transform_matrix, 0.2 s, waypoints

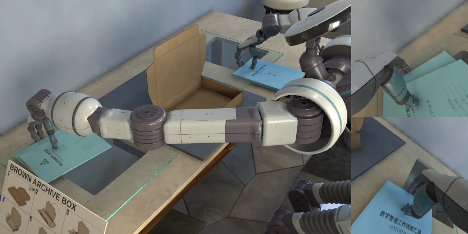R 648 -439 42, -8 0 -100, 100 1 -8, 45, tips 22 28 153, 30 93 154, 6 93 154. L 1007 562 41, -11 0 -99, -99 7 11, 90, tips 21 -3 153, 29 -113 155, 6 -113 155. Base. Camera -259 1266 1102, 51 -63 -59, -79 -61 -4
right matrix: -0.005 0.997 -0.078 0.648 1.000 0.005 -0.003 -0.439 -0.003 -0.078 -0.997 0.042; gripper: 0.045; thumb: 0.022 0.028 0.153; index: 0.030 0.093 0.154; middle: 0.006 0.093 0.154
left matrix: -0.068 -0.992 -0.107 1.007 -0.998 0.069 0.001 0.562 0.006 0.107 -0.994 0.041; gripper: 0.090; thumb: 0.021 -0.003 0.153; index: 0.029 -0.113 0.155; middle: 0.006 -0.113 0.155
base: 0.000 0.000 0.000

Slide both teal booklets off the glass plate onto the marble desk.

right matrix: -0.006 0.996 -0.086 0.649 1.000 0.006 -0.002 -0.438 -0.002 -0.086 -0.996 0.050; thumb: 0.022 0.025 0.153; index: 0.030 0.092 0.154
left matrix: -0.060 -0.993 -0.104 0.983 -0.998 0.060 0.006 0.561 0.000 0.104 -0.995 0.040; middle: 0.006 -0.113 0.154
